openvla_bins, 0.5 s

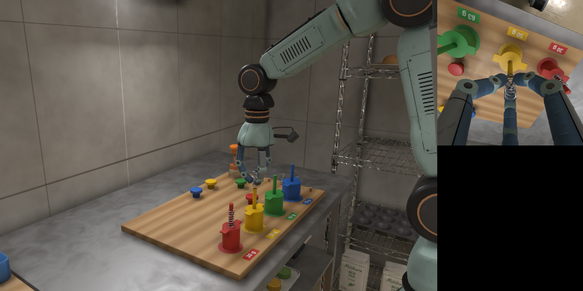R 95 84 885, 0 96 26, -72 19 -67, 10, tips 0 -13 146, 12 7 147, -11 6 147. Base. Camera 477, 0 -97 -26

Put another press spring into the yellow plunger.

128 132 130 128 128 128 0 128 128 128 128 128 128 128 128 128 128 128 128
